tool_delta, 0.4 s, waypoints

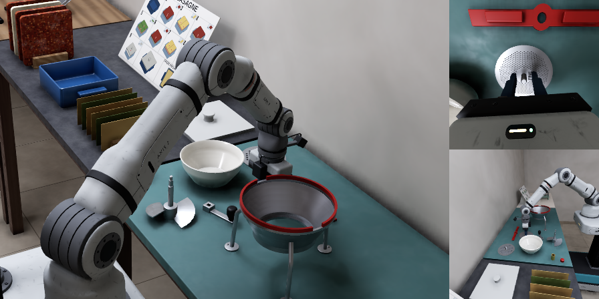R 162 1041 1564, -1 100 0, 61 0 -79, 32. Camera 1880, 3 50 87, 100 -5 0

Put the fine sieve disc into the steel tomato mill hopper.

R500500502500500500468
